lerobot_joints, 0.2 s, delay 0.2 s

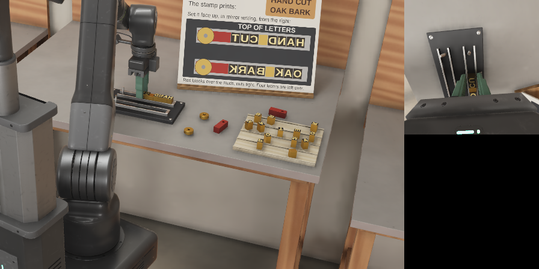R joints -27 37 80 0 63 -76, 553 175 887, 0 0 -100, 98 22 0, 25. Torso joints 368. Camera -920 -749 1800, 77 38 -52, 48 -88 7
{"j1.pos": -26.7, "j2.pos": 37.3, "j3.pos": 80.0, "j4.pos": 0.0, "j5.pos": 62.7, "j6.pos": -76.0, "grip.pos": 23, "t1.pos": 368.3}

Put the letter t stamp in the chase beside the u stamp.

{"j1.pos": -26.8, "j2.pos": 37.0, "j3.pos": 79.6, "j4.pos": -0.1, "j5.pos": 63.5, "j6.pos": -75.9, "grip.pos": 29, "t1.pos": 368.4}
